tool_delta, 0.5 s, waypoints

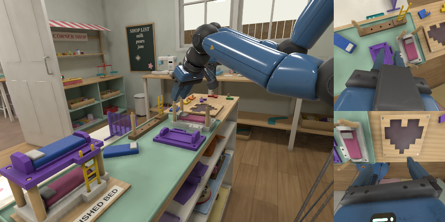R 207 158 893, -1 100 0, 33 0 94, 94. L 35 159 649, -32 81 49, 83 0 55, 29. Camera 329, -1 32 95, 100 5 0

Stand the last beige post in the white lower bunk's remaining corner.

R500500500 L543383546514501482500
